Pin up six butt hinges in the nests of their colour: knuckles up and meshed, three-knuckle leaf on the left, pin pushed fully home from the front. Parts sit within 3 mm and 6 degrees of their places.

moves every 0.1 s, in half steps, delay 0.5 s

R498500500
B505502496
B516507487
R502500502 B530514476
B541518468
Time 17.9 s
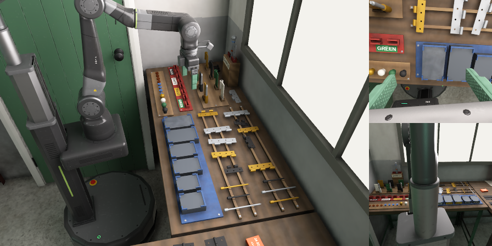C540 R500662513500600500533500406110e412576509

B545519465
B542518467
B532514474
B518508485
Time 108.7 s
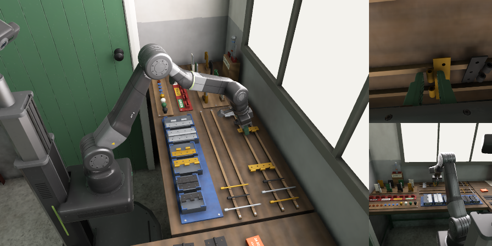C540 R566718492529596506480500598020e470616471

hold
hold
hold
R498490498
R498474498
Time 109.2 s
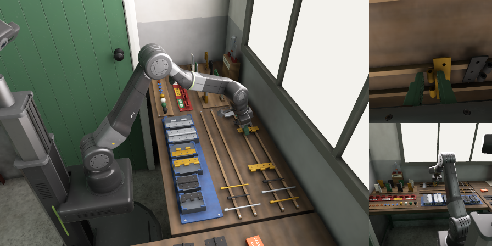C540 R566718492529596505481500598020e470616472

R491456491500514500500
R475444474500538500500
R458452458500562498500
R442476446500580498500
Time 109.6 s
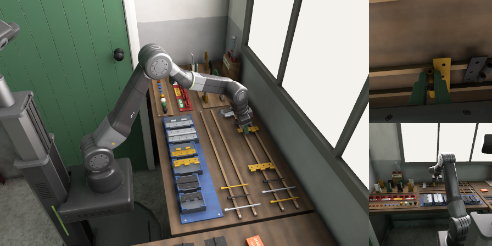C540 R566718492529596505481500598010e470616472

R438496440500590500500
R435500438500594500500
R431500439500596500500
R429498439500596500500
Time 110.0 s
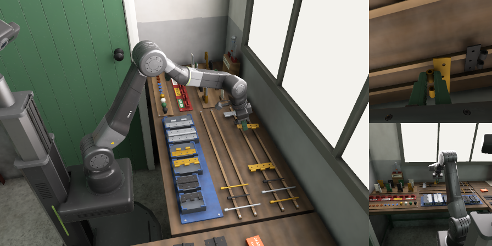C540 R562709489529596500501500600010e466612470

R431500439500596500500
R432500441500596500500
R428500443500596502500
R428500445500594502500
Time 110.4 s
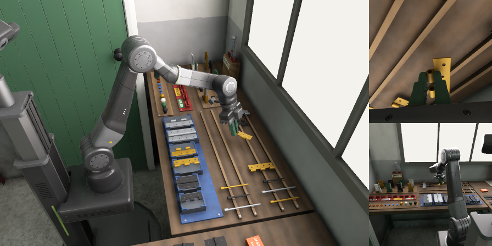C540 R550707477525595483557500582010e458607467

R430500445500594500500
R430500447500596500500
R428500449500596500500
R431500451500594500500
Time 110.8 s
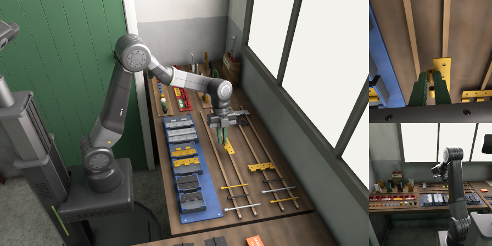C540 R533708462505595471599499514010e454604464

R437498454500588500500
R443498458500580502500
R457498468500562502500
R470500479500542500500
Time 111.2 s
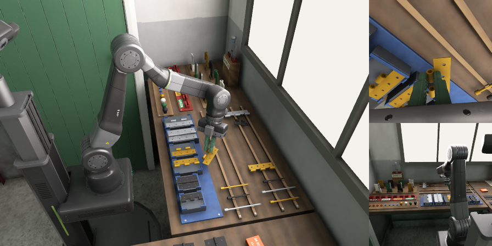C540 R520708452487596474588499452010e450602458

R483498490498522500500
R494498497498508500500
hold
hold
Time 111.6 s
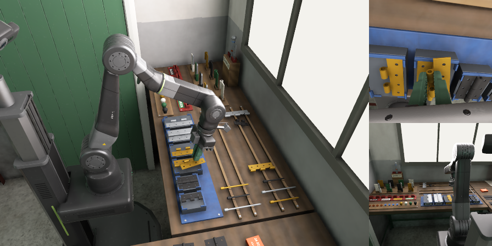C540 R506708442473596488539499408010e446599451

hold
R500502500
R502504500502500500500
R502506500
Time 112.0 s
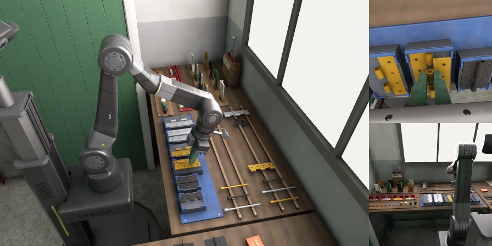C540 R502708439471596493519499402010e444598449

R500506498
R498504498
R496502500
R494500501
R494500499
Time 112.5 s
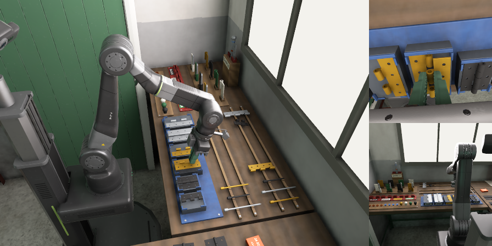C540 R503709439471596494519500402010e445598449

hold
hold
R498500500
hold
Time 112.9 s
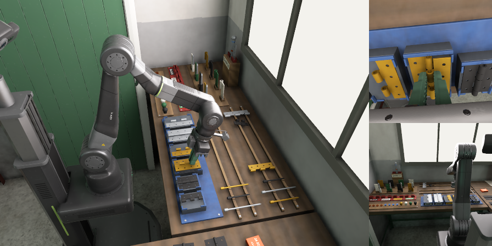C540 R502710439471596494519500402010e445599449

R500502500498500502500
R498504500498500504500
R498504500499500506500
R498506500
R500508502500500504500
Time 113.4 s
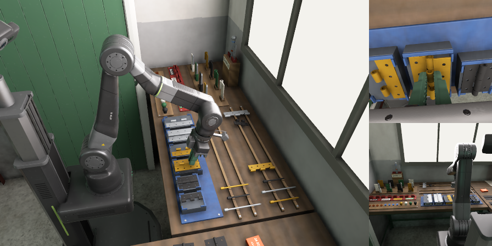C540 R502710438471596494519499402010e445598448

R502504502
R504500500500500500500
R500500500502500496500
R500500500501500492500
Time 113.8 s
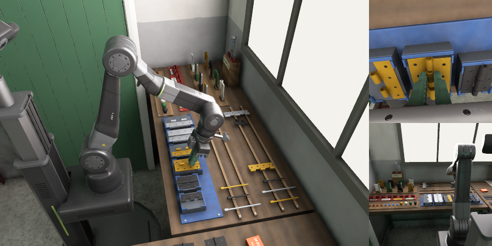C540 R502711438469595493519499402010e447599449

R500502500
R500502500500500496500
hold
hold
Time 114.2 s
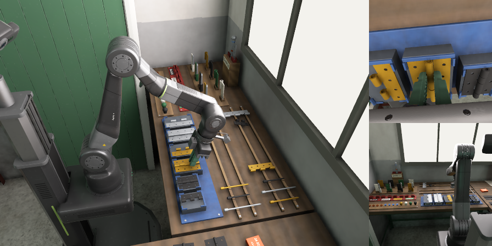C540 R502712439467594493519500402010e449600449

R500498500500500500500
hold
hold
hold
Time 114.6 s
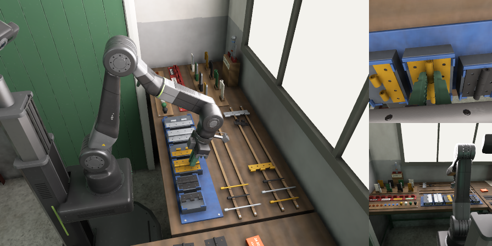C540 R502712439470595494519499402010e447599449

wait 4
R498498500500500500510
hold
hold
R498500500
hold
R500490500500500498500
R502476500
R526472499501500492500
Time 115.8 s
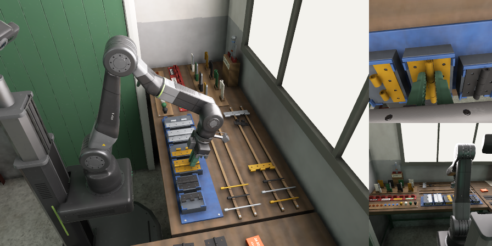C540 R502712439470595494519499402020e447599449

R564478497504500483500
R602486498506500477500
R627496499507498471500
R639500498507500467500
R640500498506500465500
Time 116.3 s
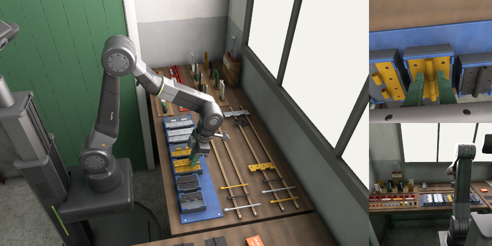C540 R503710439471596494519499402020e446599449

R640500498506500465500
R640498498506500465500
R631498499507500467500
R614496498505500471500
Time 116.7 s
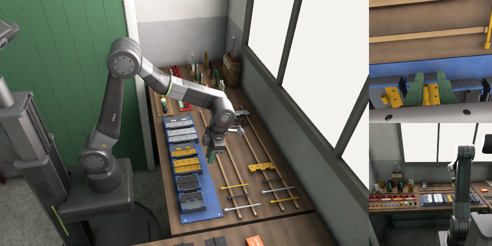C540 R524707438487599498519500402020e452601448

R584500499504500478500
R550506501503500486500
R524504500501500492500
R506502499502500496500
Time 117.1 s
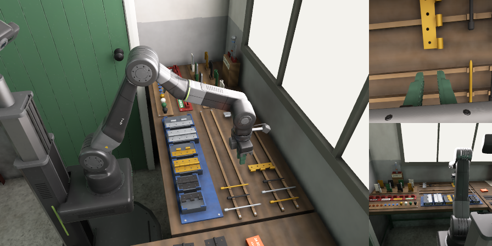C540 R555707438512599502519500402020e465608447

hold
R498498500
hold
R498506500
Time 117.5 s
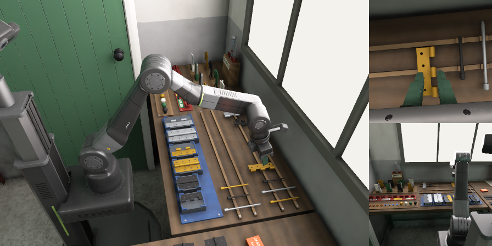C540 R574707438527596505519500402020e474614447

R496516498
R494530497500502500500
R494540497498504498500
R494536497
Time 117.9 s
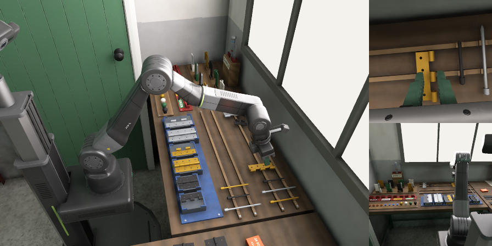C540 R575708437529596506519501402020e474615446

R496526498
R498514498
R498504500
hold
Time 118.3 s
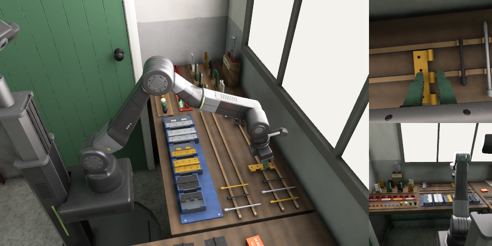C540 R575713437529596506518500402020e475615446

hold
hold
hold
R498498502
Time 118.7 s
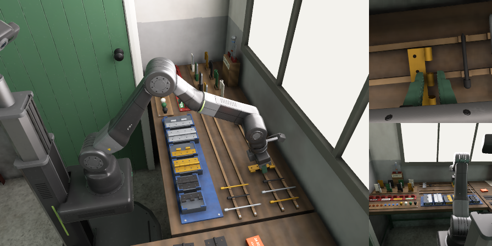C540 R574718437530595505518500402020e477617447

hold
hold
hold
R498482500
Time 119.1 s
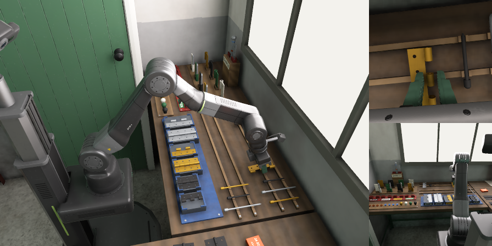C540 R575718437530595505518499402020e477617447

R498466500
R498458500
R498462500
R498476500
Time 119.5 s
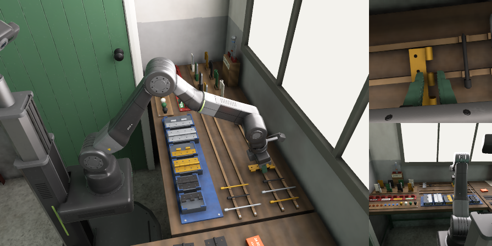C540 R575718437530595505518499402020e477617447

hold
hold
hold
hold
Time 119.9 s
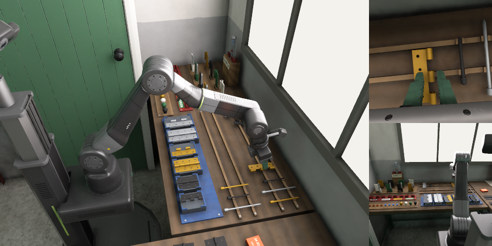C540 R575711437530595505518499402020e475615447

R498508500
R498520500
R498530500
R498532500502500500500
R498526500
R498516500
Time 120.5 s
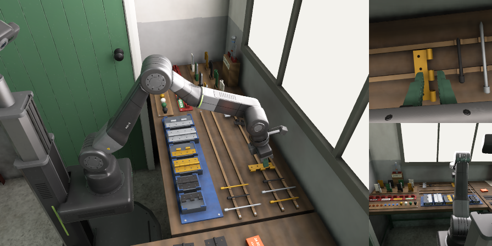C540 R575709437530595505518499402020e474614446

R498508500
hold
hold
hold
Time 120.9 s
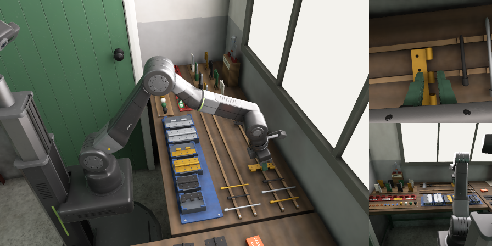C540 R575715437529595505518500402020e476616446

R498496502
R498480500
R498464500
R498458500
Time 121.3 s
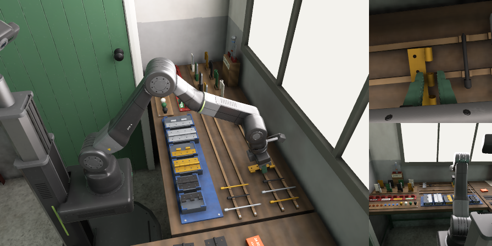C540 R574718437529595506518500402020e477617446

R498462500
R498476500
hold
hold
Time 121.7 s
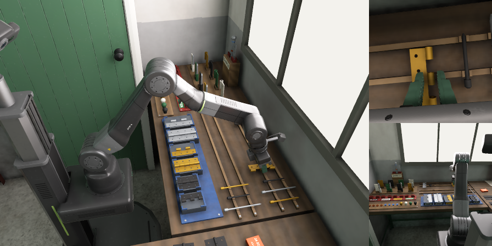C540 R575717437529595506518500402020e476616446

hold
hold
hold
R498508500502500496500
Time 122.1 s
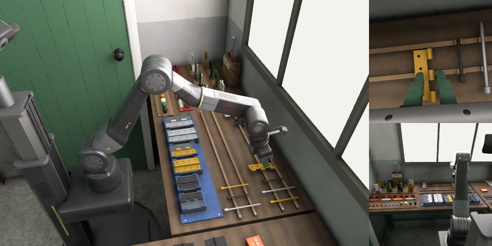C540 R574709437529595506517500402020e474614446

R498518500501500490500
R496522500503500490500
R496518500503500490500
R498510498
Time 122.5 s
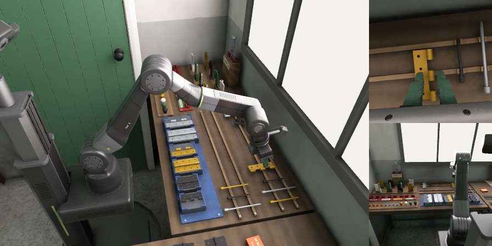C540 R574709437529595506518500402020e474614446

hold
hold
hold
R498500502
